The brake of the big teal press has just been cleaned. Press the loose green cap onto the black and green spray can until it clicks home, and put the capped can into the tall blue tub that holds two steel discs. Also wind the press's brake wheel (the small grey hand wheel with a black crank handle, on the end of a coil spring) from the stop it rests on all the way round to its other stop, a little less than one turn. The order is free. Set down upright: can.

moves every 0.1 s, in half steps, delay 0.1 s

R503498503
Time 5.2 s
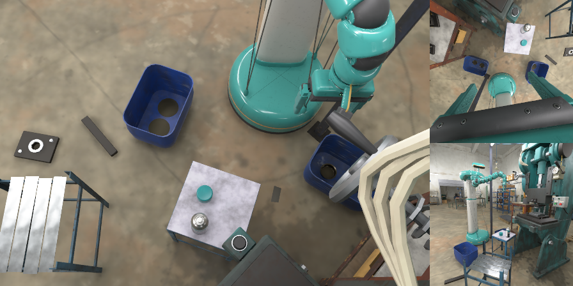C569 R572682335500600500400500502110e550624385

R489494501498494496500
R466488501495482491500
R433482500490468484500
R406474502485454477496
R395464500476444473500
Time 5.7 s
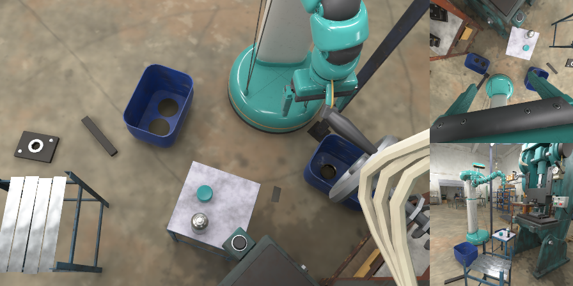C569 R562679335509600496402508484106e541626387

R396452496464438474500
R405442490452438480500
R419432486443438485496e399520549
R433424482435440491500e411514549
R446418477431442496497e426508543
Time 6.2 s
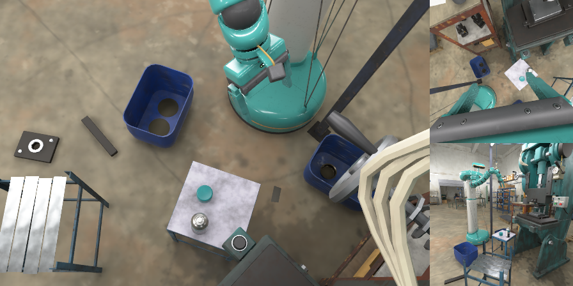C569 R536664332536589470428506431102e512631399

R464410471426446502500e441514529
R476404466423452507500e453514526
R491402460422456511500e470520509
R500400456419460514495e478526495
R512402453418462516500
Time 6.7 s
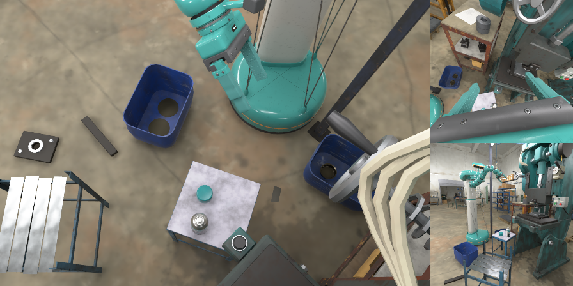C569 R528640323553560440467450420094e498633406

R518408453418466519500
R523412449417470523500
R526418452417472526495
R525422456416476528500
R517428463416482530500
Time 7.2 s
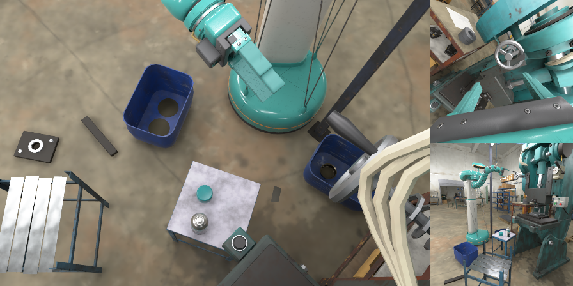C569 R531618310565522427501404471089e497640399

R511442473429488528500
R508458483451494520500
R508476493474496510500
R507490498489498504500
hold
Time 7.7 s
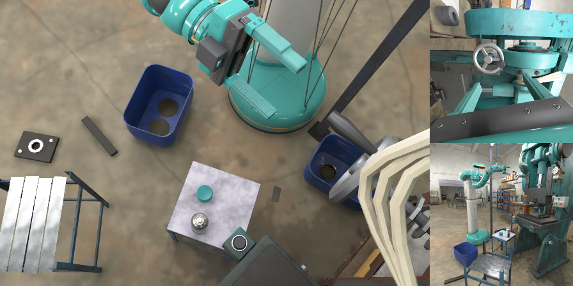C569 R532607305570501428519403518089e498642393

R506496502
hold
hold
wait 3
R505496507
hold
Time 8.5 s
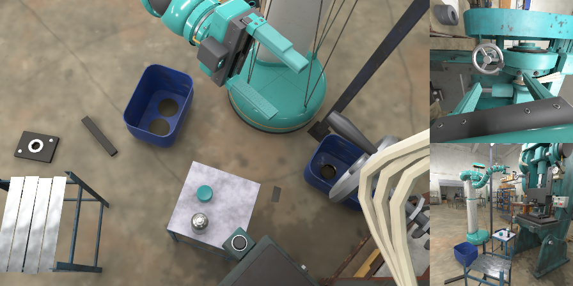C569 R532607304570500428519404518089e498642393

hold
hold
R525500492498500499488
R546500478498500499470
R566502466
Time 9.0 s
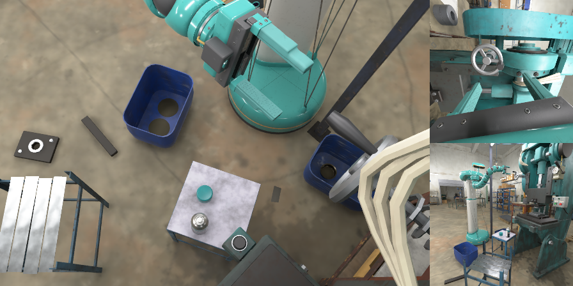C569 R536607304570500428519404519089e499643392

R574502459500502500460
R579500450500502500472
R573498448499502502491
R550496461
R528498479500502500460
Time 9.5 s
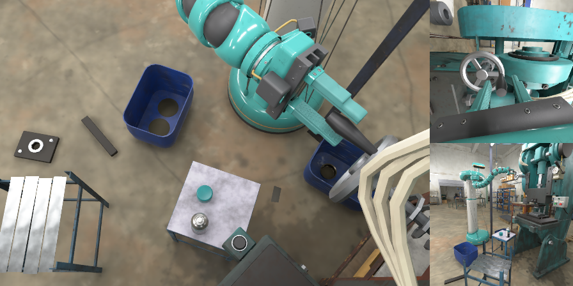C569 R553607291569500428519404519044e512641383

R511498493500502500460
R504496501498500499477
hold
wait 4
R504496501501500498500
R499496494513500487500
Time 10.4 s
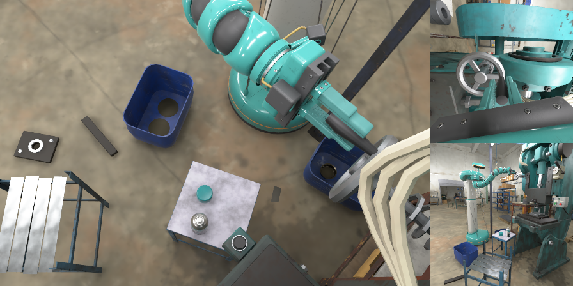C569 R555608289569500428519404519023e514639381

R492498488528500471500
R485502483542500454500
R482508478552500445500
R480514477559502440500
R481522479560502438500e494500488
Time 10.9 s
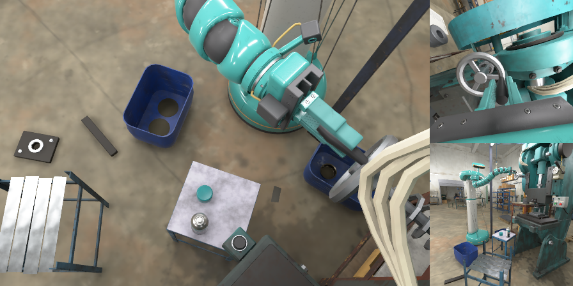C569 R551609285569499428489401491023e512634381

R485526483559500440500e498524486
R491532485559500440500e500520487
R494536488559500440500e499514492
R497538495559500440500e496516499
R501540498558500441500e495522503
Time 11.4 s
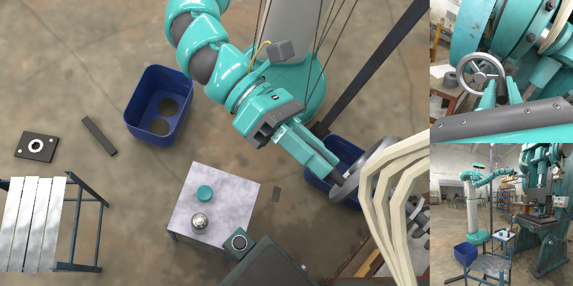C569 R546615280569499428441441445023e511635379

R507540503558500441500e496524505
R511540509558498441500
R517540514557498438500e494522513
R522538518559498440500
R525532520558498441500
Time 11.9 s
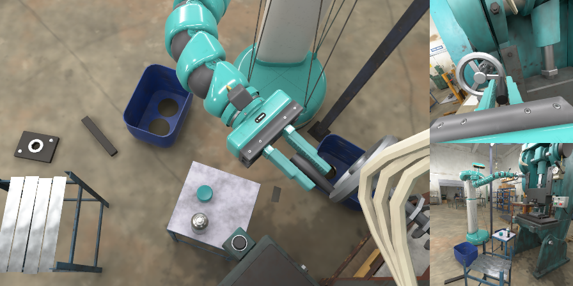C569 R546625280568499427428516432023e510639381

R530528524558498441500e501526518
R533524526558498441500
R536518529556498440500
R537512530556498440500
R538506533556496440500
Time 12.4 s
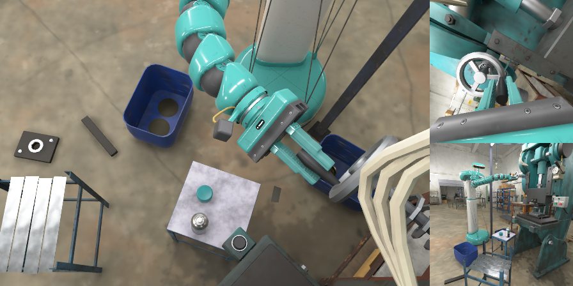C569 R551632285568500427457581460023e511640387

R540500533556496440500
R540494533556496440500
R540488533555496439500
R539480531555496439500
R537474530556496437500
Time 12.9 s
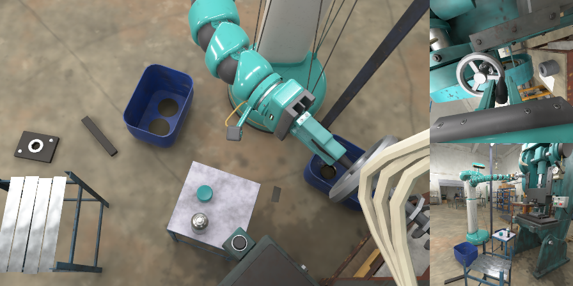C569 R558632291568500427511599510023e514634395

R534468528556498437500
R531464522556498437500
R526460519557498436500
R523458516557498436500
R518454509556498437500
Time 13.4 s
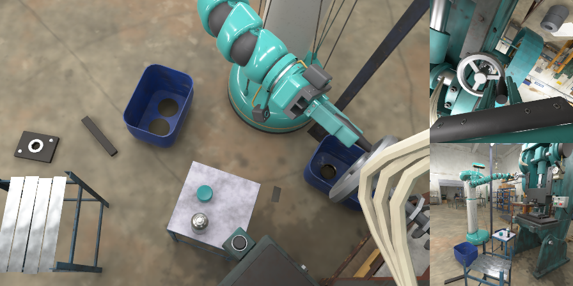C569 R563626296569501427558560555023e515640397

R513454506556500437500
R507454501556500437500
R504456498553500440500
R503464497542500451500
R503472497529500467500
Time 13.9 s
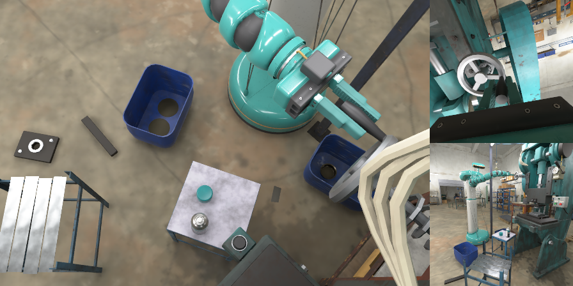C569 R563616297569501428572486568023e514630397

R506480499514500483500
R506484499503500493500
hold
hold
R506488502498498499532
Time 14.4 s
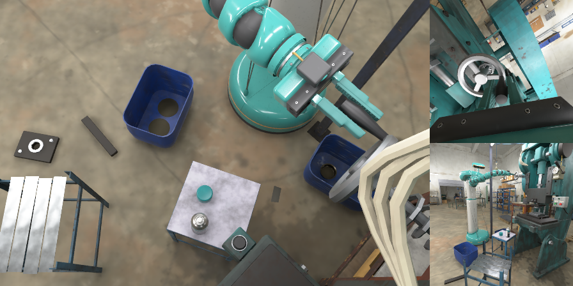C569 R562615296569501427569466564023e514628397

R506492502
R506496502498500499500e497518495
R502502504500500500521e495524493
R486502517e484526507
R474500533499500502504
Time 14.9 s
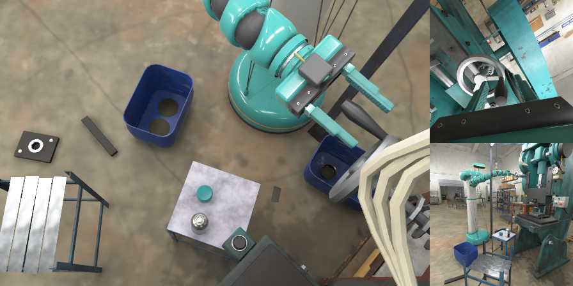C569 R563615296569501427568466564057e514630396

R455502549496498505500
R441512560492496509505
R428540555482492522500
R421572541474488536504
R425596529469484545500
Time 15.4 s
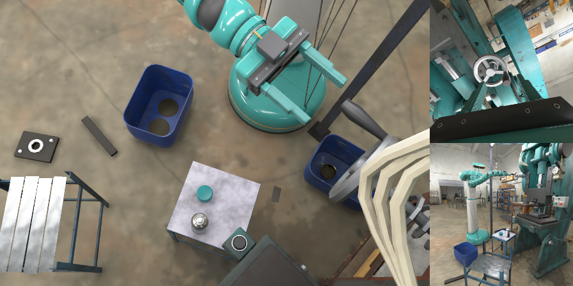C569 R547621308570502429570480569070e505639405

R437608524467484548504e474618474
R448618520467486550500
R453638516465488556505
R465640515466490558500
R479628514466490558504
